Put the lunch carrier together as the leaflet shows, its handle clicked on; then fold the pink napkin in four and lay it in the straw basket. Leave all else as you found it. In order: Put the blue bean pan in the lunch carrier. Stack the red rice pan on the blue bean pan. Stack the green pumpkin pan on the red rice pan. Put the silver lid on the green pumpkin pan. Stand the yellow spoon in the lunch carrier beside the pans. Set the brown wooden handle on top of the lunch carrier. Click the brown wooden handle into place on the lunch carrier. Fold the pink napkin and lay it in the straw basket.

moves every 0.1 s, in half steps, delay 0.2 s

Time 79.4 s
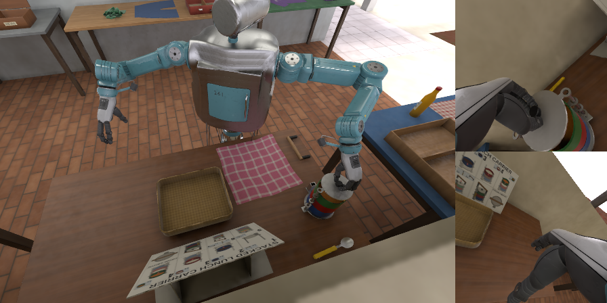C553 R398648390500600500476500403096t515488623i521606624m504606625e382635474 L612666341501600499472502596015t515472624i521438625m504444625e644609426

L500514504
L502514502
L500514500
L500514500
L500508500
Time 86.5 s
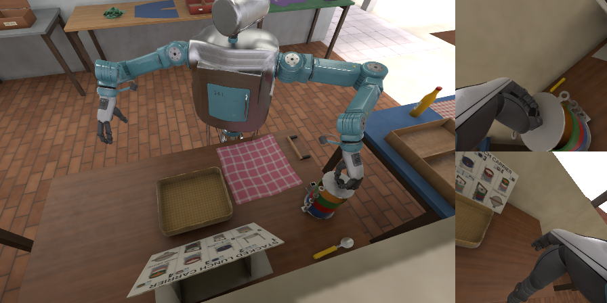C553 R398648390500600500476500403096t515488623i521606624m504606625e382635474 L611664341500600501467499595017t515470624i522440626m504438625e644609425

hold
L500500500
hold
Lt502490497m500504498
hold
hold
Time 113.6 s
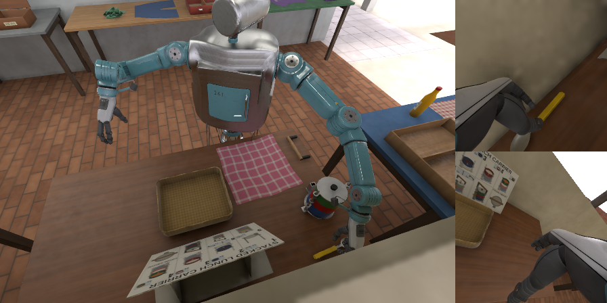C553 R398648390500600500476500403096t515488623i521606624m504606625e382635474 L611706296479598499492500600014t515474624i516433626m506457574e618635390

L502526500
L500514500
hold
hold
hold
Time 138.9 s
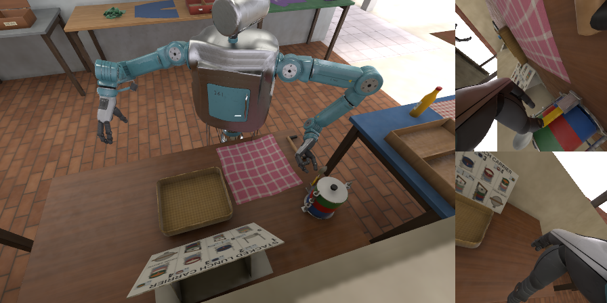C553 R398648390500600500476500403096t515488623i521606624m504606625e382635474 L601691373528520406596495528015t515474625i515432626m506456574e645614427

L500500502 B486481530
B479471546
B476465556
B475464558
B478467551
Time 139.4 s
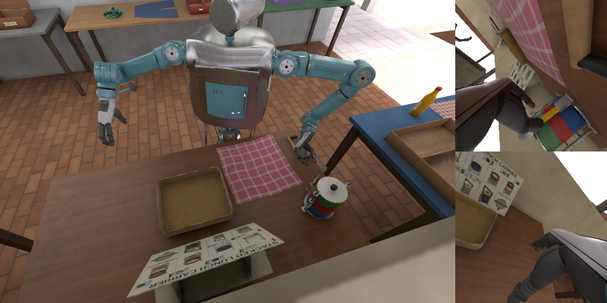C553 R399648387499600500485500401096t515488623i521606624m504606625e377635470 L604691388536520409593495536015t515474625i515432626m506456574e642614445

B483476538
B491487521
hold
hold
hold
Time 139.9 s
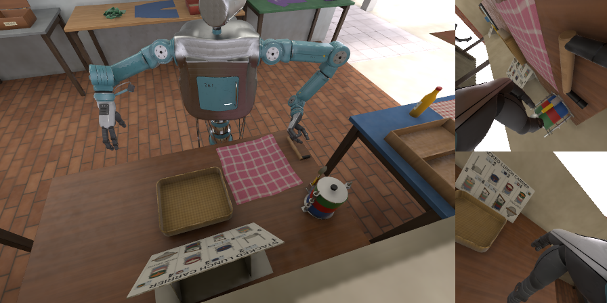C553 R402648383500600500501500400096t515488623i521606624m504606625e367635460 L603690418551520416586495551015t515474625i515432626m506456574e632614480

hold
hold
hold
Lt500500499
Lt500504500i500495501m500500504
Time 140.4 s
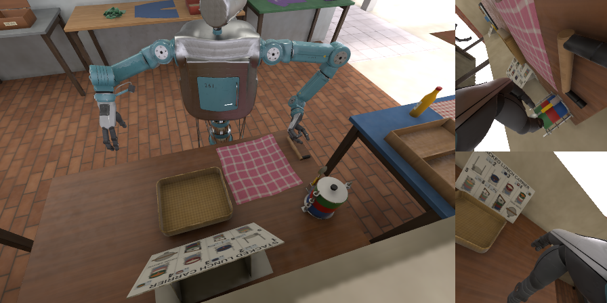C553 R402648382500600500501500400096t515488623i521606624m504606625e367635460 L604691417551520416586495551015t515474625i515432626m506456574e633614479

Lt499516502i500482502m499495523
Lt500528501i503471500m497472544
Lt500532498i505471498m497449543
Lt500523496i505480496m498445525
Lt500512497m501468507
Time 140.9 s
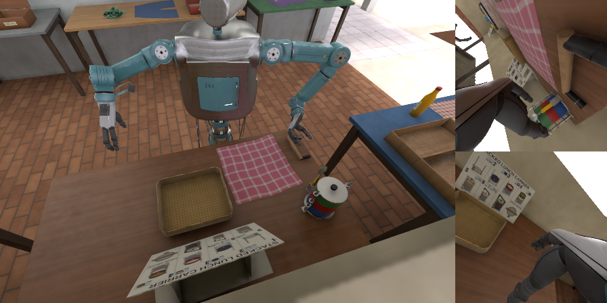C553 R403648382500600500501500400096t515488623i521606624m504606625e367635460 L604691417551520416586495551055t515495627i517408627m503442611e633614479

Lm501483500
Li501499500
hold
hold
hold
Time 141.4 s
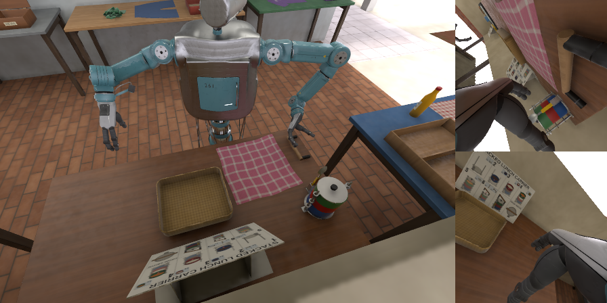C553 R403648382500600500501500400096t515488623i521606624m504606625e367635460 L604691417551520416586495551096t515512623i521394624m504394625e633614479

L500500498512500505500t500491501i500509501m500505500
L500498496528502509500t500485501i500515501m500511500
L500496492543504514500t500485501i500514501m500512500
L500498490553504519500t500488500i500512500m500512500
L500500490559504521500t500488500i500512500m500512500
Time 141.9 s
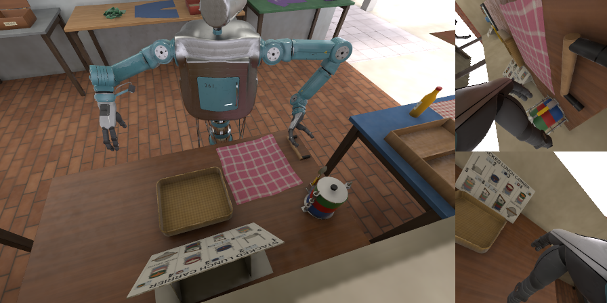C553 R403648382500600500501500400096t515488623i521606624m504606625e367635460 L604691416549533419587492549082t515501624i521406625m504401625e632609480

L500500490561504521500t500487500i500511500m500512500
L500502490561504521500t500488500i500512500m500512500
L500504490559504521500t500490500i500505500m500512500
L499506488557504521500t500498500i500506500m500510500
L497508486553504519500t500498500m500505500
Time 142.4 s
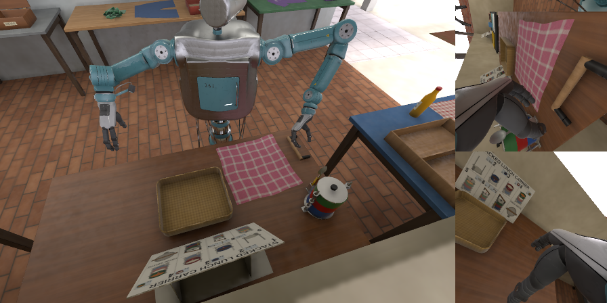C553 R402648383500600500501500400096t515488623i521606624m504606625e367635460 L604693414536578449590484540045t515482625i521424626m504420625e630593483

L495510484551502520500i500502500m500500499
L497514484553502519500t500493499i500505499m500501500
L499520486547504518500t500499500i500502500m500501500
L500526490535502512500t500495499i500504499m500503500
L500520496518500507500t500501500i500498500m500501500
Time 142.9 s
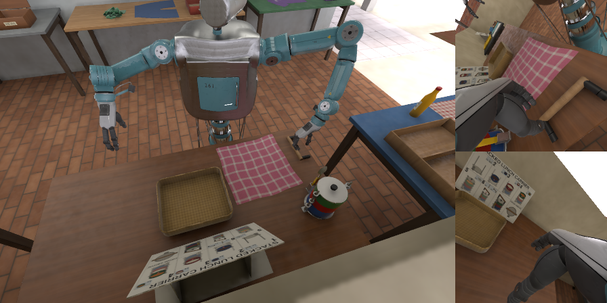C553 R402648382500600500501500400096t515488623i521606624m504606625e367635460 L603697413519598492594484529033t515477624i521430625m504427625e627588463

L498510500506500504500
L498502500
hold
hold
hold
L500502500
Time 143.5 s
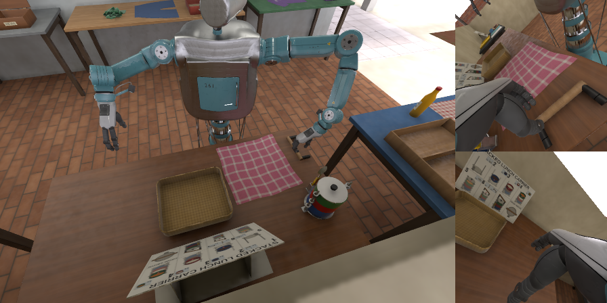C553 R403648382500600500501500400096t515488623i521606624m504606625e367635460 L602700412514599504595485527033t515477624i521429625m504429625e627593456

L500518500
L500536500500502498500
L502548500
L500548500500500500500
L500538500
L500526500
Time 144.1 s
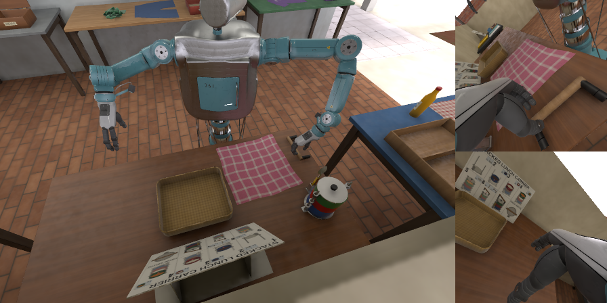C553 R403648382500600500501500400096t515488623i521606624m504606625e367635460 L602707412515599504595484526033t515477624i521429625m504429625e627598454

L500514500
hold
hold
Lt500498500i500501500m500502500
Lt500496500i500503500m500504500
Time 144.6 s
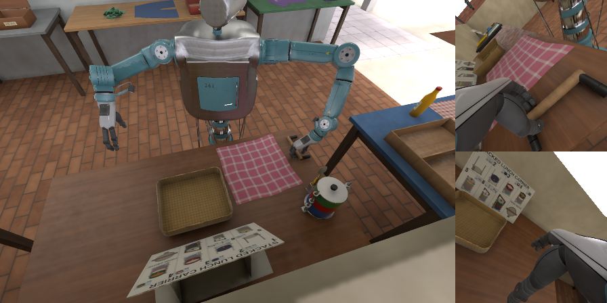C553 R402648382500600500501500400096t515488623i521606624m504606625e367635460 L602713412515599504595485526033t515477624i521429625m504429625e627603452

Lm500504500
Lt500496500i500503500m500504500
Lt500497500i500503500m500504500
Lt500497500i500503500m500504500
Lt500497500i500503500m500504500
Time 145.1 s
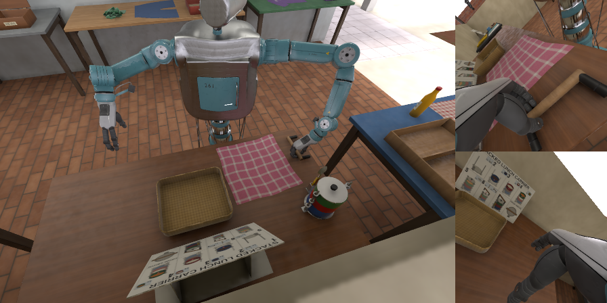C553 R402648382500600500501500400096t515488623i521606624m504606625e367635460 L602713412515599504595485526025t515472624i521432625m504434625e627603453

Lt500497500i500503500m500505500
Lt500497500i500503500m500505500
Lt500502500i500503500m500499500
Li500503501
Lt500501500i500504501
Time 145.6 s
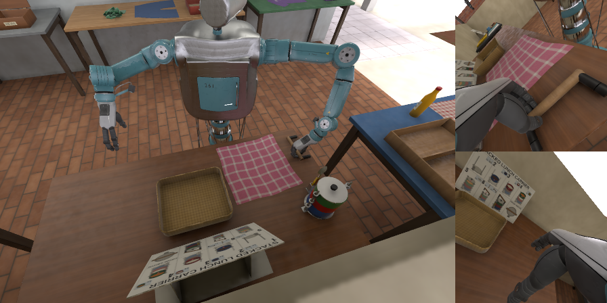C553 R403648382500600500501500400096t515488623i521606624m504606625e367635460 L602713412515599504595484526017t515470624i521437625m504439626e627603452

Li500505500
Lt500499500i500502499
Lt500493498i500504498m500502499
Lt501487497i499506498m500504499
Lt501485496i499508497m500505498
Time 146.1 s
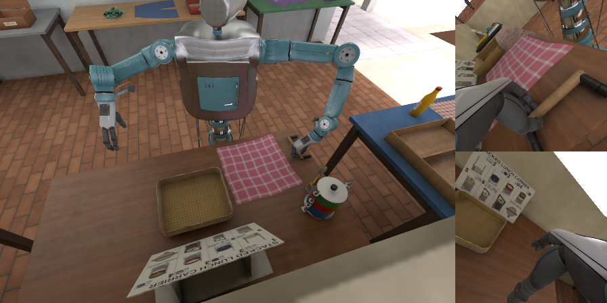C553 R403648382500600500501500400096t515488623i521606624m504606625e367635460 L602713412515599504595484526019t515473625i521440626m504437625e627603452

Lt501487497i499509497m500503499
Li500510497m500504499
Lt502488497
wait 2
L500476500
L500448498
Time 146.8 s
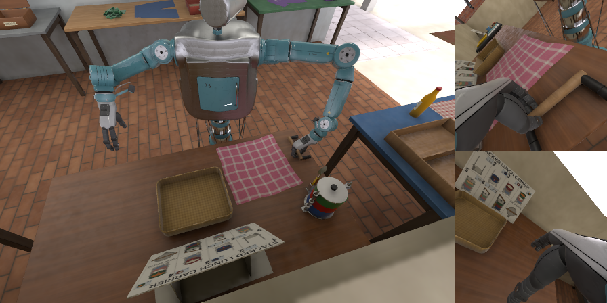C553 R403648382500600500501500400096t515488623i521606624m504606625e367635460 L602713412515599504595484526015t515470624i522440626m504439625e627603452

L502420492496498502500
L504402490492494504500
L507394482488488509500
L509394474483484511500
L512402463477480513500
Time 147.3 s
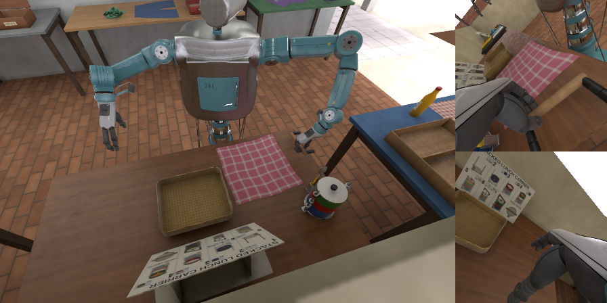C553 R403648382500600500501500400096t515488623i521606624m504606625e367635460 L603697411513599501595487529015t515470624i522440626m504439625e628592459

L516410455471476517500
L518426453469474520500
L518442453469474520500
L516454451467474518500
L516462451467472518500
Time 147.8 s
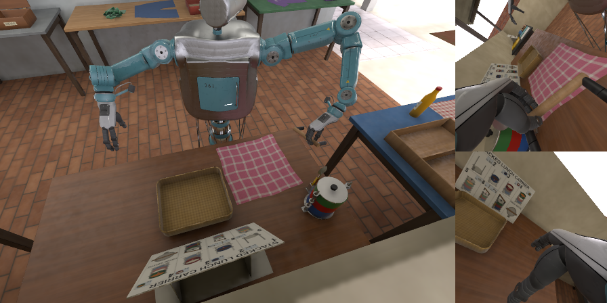C553 R403648382500600500501500400096t515488623i521606624m504606625e367635460 L606673401501598480588508547015t515470624i522440626m504439625e628585475

L516470453469472520500
L516474453469474520500
L516478451467474518500
L514482451467472518500
L512486453467472520500
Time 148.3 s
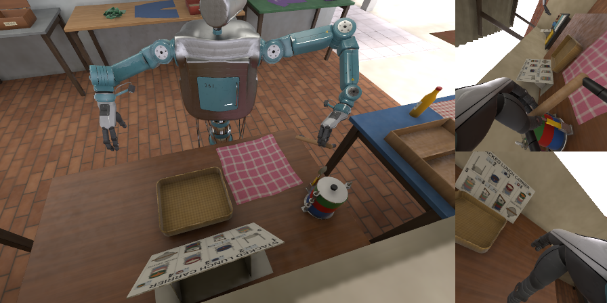C553 R403648382500600500501500400096t515488623i521606624m504606625e367635460 L610663387493588452570538560015t515470624i522441626m504439625e631595485

L512488453467474520500
L514488451467474518500
L514488451469474518500
L514490451469472518500
L514490451467470518500
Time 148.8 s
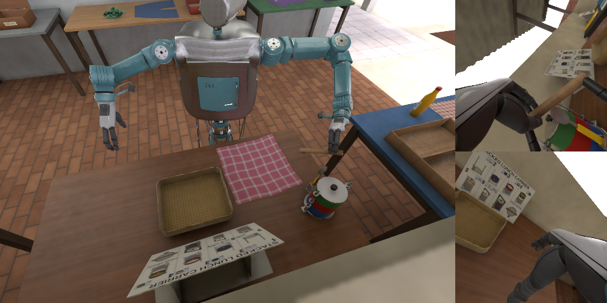C553 R403648382500600500501500400096t515488623i521606624m504606625e367635460 L613658373494568427546567559015t515470624i522441626m504439625e632610485

L516490449467470520500
L516492449469472520500
L516494451469472518500
L514494451469472518500
L512494451469472518500
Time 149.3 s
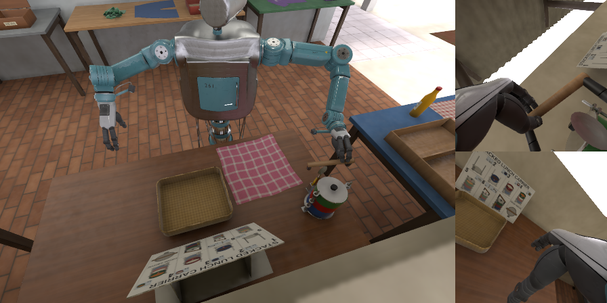C553 R403648382500600500501500400096t515488623i521606624m504606625e367635460 L617655359505544410519588544015t515470624i522441626m504439625e632616471

L510496453471474517500
L506500464477480515500t503487496i499508497
L503502476483486511500
L501502488
hold
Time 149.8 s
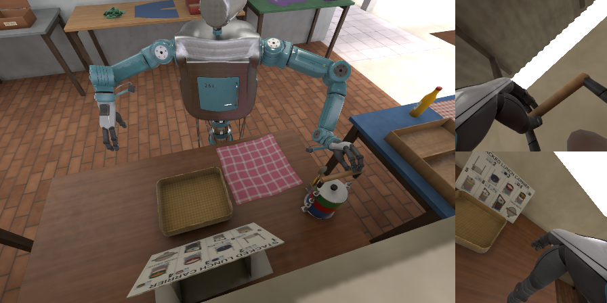C553 R403648382500600500501500400096t515488623i521606624m504606625e367635460 L621653347522522405497598521015t515470624i522441626m504439625e627624452

hold
hold
L502508502500500502500
L502516502498500504500
L502520502498502504500
L500518502500502504500
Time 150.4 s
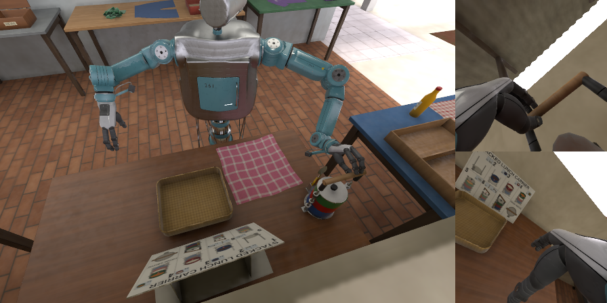C553 R402648382500600500501500400096t515488623i521606624m504606625e367635460 L621654345524519405494598518015t515470624i521441625m504439625e625626449

L500510502
hold
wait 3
L500500500
L498502500498498500500m501504497
L498504500
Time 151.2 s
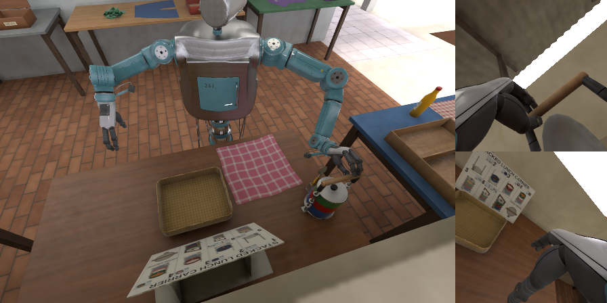C553 R403648382500600500501500400096t515488623i521606624m504606625e367635460 L621657346523519404492598517015t515470624i521441625m504439625e624627448

L498506500498498500500
L498506500
L498506500
L500506500
L500506500
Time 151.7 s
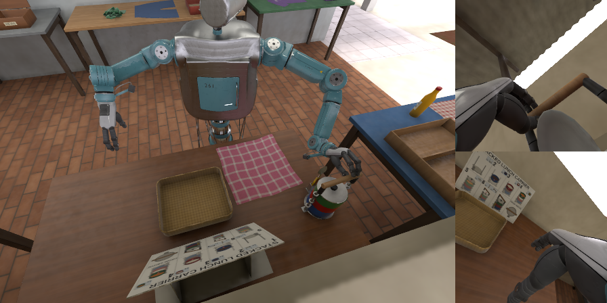C553 R403648382500600500501500400096t515488623i521606624m504606625e367635460 L621659346524517405492598516015t515470624i521441625m505439624e624628447

L500508500
L500512500
L500500500500500500500
hold
hold
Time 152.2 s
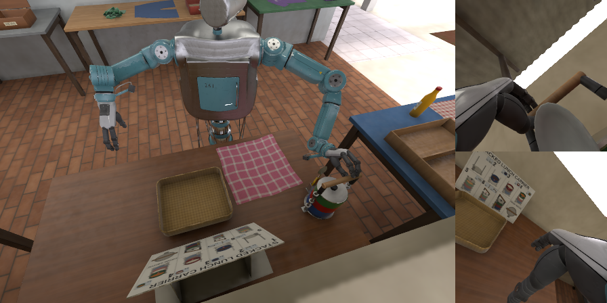C553 R403648382500600500501500400096t515488623i521606624m504606625e367635460 L621660346525517405491598515015t516469624i521440626m505439624e623629447

hold
hold
hold
L500500500500502500500
hold
L500500500500502500500m500504499
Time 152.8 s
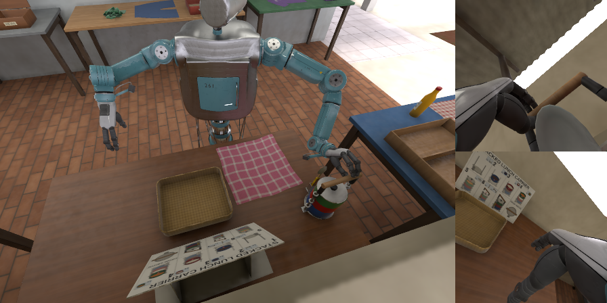C553 R403648382500600500501500400096t515488623i521606624m504606625e367635460 L621659346524517404492598515015t516469624i521440626m505439624e623629447

L500498500500502500500
L500498500500504500500
hold
L502500502500502500500
L502500502500502500500
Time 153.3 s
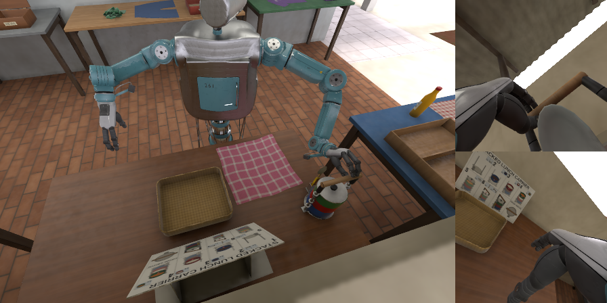C553 R403648382500600500501500400096t515488623i521606624m504606625e367635460 L621659346522517404492598516015t516469624i521440626m505439624e623629447

hold
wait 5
L498500500
L498502498500500498500
L498504498
L500506500
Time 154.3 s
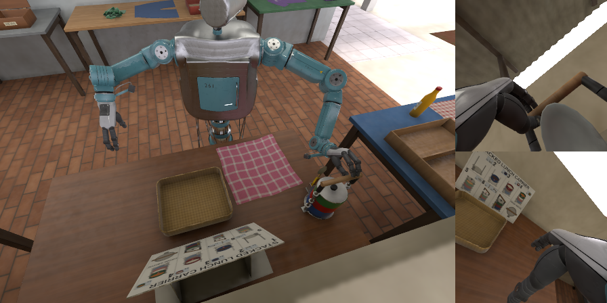C553 R403648382500600500501500400096t515488623i521606624m504606625e367635460 L621659346521517404492598516015t516469624i521440626m505439624e624629448

L500506502
L500506500
L500506500
L500508500
L500508500
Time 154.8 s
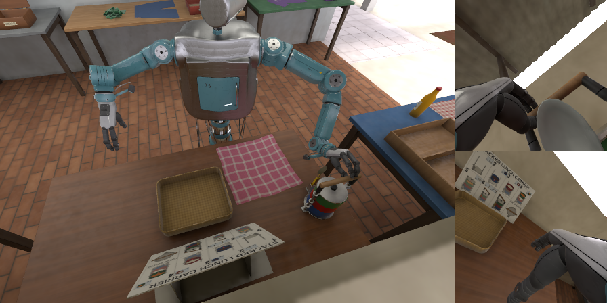C553 R403648382500600500501500400096t515488623i521606624m504606625e367635460 L621661346521517404493599516015t516469624i521440626m505439624e623630447

hold
L500502500
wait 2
Lt501494499i500505499m500502500
L500500500t500501500i500501500m500501500
Li500499500m500499500
L500498500t500502500i500499500m500498500
L500498500t500502500i500498500m500498500
L500496502t500503500i500497500m500497500
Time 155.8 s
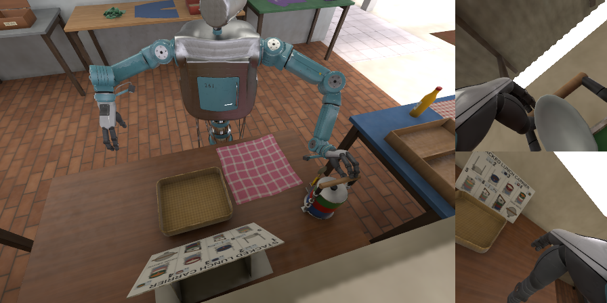C553 R402648382500600500501500400096t515488623i521606624m504606625e367635460 L621662346521517404493599516018t515471624i522438626m505438625e623630447

L495494520t500507500i500491499m500493500
L492494540t500505500
L490496549m500495500
L490496543
L493498524m499499500
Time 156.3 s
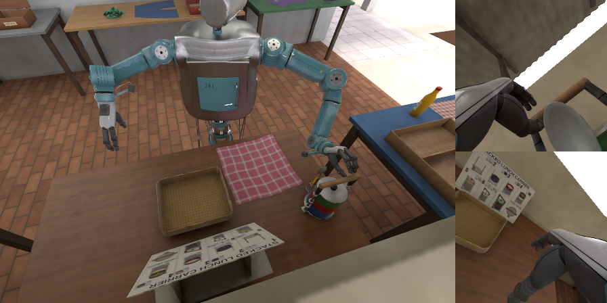C553 R403648382500600500501500400096t515488623i521606624m504606625e367635460 L620661352521517404493598516032t515477624i522430625m505430625e625629450

L498498508500500500500
hold
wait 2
B501501503
B502505513
B504511527
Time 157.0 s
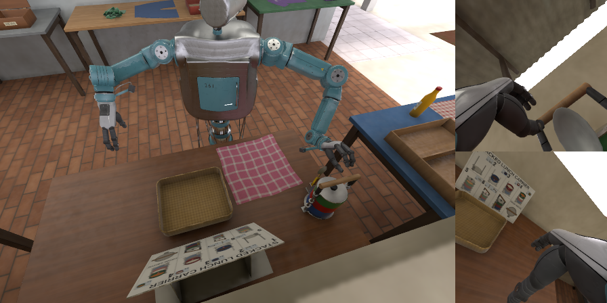C553 R403648382500600500501500400096t515488623i521606624m504606625e367635460 L619660356521517404493598516034t515478624i522429625m504429625e626628454

B506516541
B508520552
B509523561
B510526567
B510528570
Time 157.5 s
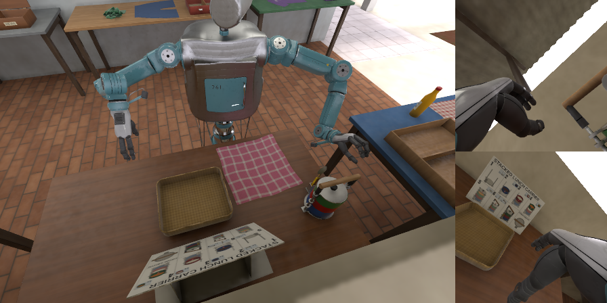C553 R423648369500600500513500401096t515488623i521606624m504606625e379635442 L641660369533517407491598515034t515478624i522429625m504429625e637628467

B510528571
B509527569
B508524564
B508521555
B507517545
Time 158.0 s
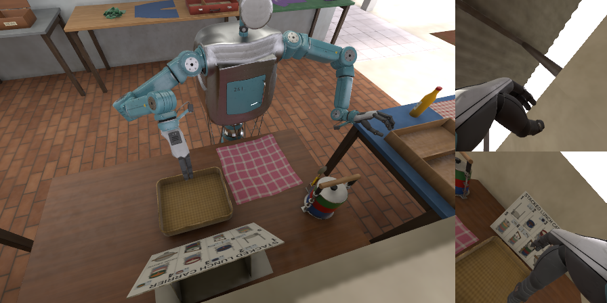C553 R475648350500600500539500408096t515488623i521606624m504606625e412635408 L685660408556517419488598512034t515478624i522429625m504429625e654628502

B505513533
B503507520
hold
hold
hold
